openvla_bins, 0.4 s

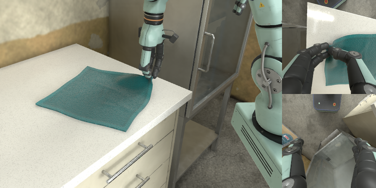R 450 -317 1071, -5 85 52, -99 1 -12, 152, tips 0 -92 177, 15 90 178, -15 90 178. L 29 -71 972, -5 85 52, -40 46 -79, 0, tips 0 8 172, 15 -9 176, -15 -7 175. Camera 1417, 5 -85 -52

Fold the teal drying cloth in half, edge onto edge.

128 128 128 128 128 128 255 128 128 128 128 128 128 128 128 128 113 127 71 128 128 128 0 128 127 128 128 128 128 128 129 128
